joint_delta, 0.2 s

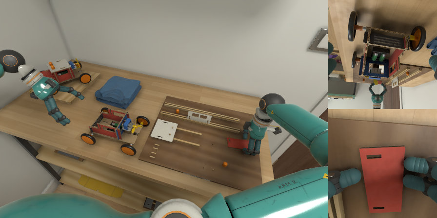R joints 125 107 -114 90 -74 72 12, 453 -551 12, 0 0 -100, -99 15 0, 48, tips 0 -33 131, 12 32 132, -12 32 132. L joints 114 82 -75 101 -51 69 36, 513 156 139, -4 -57 -82, 100 -7 0, 120, tips 0 69 145, 12 -68 146, -12 -68 146. Torso joints 356. Base. Camera 40 -194 621, 71 -1 -71, 2 -100 3

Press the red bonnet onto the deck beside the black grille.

R496498498500501495500496t500501499i500496499m500496499 L500500500500500500500499t500500500i500500500m500500500 B500500500
